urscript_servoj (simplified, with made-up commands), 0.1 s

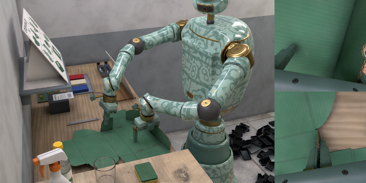R joints 91 1 -115 49 111 -68 65, 619 -35 59, 23 3 -97, 10 -99 -1, 3. L joints 68 31 -84 93 97 -88 2, 459 103 18, -2 -18 -98, -99 -9 4, 104. Torso joints 349. Base. Camera 982 1260 917, -34 -82 -46, -92 39 -2
right: servoj([1.5850, 0.0131, -2.0072, 0.8615, 1.9424, -1.1804, 1.1263])
right: rq_move(248)
left: servoj([1.1811, 0.5437, -1.4714, 1.6200, 1.6916, -1.5301, 0.0379])
left: rq_move(14)
set_torso([0.349])
set_base([0.000, 0.000, 0.0000])

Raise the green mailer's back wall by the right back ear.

right: servoj([1.6991, 0.1032, -2.1099, 1.1860, 1.7901, -1.0748, 1.3736])
right: rq_move(244)
left: servoj([1.1687, 0.5265, -1.4713, 1.5647, 1.7327, -1.5322, -0.0081])
left: rq_move(13)
set_base([0.000, 0.000, -0.0005])
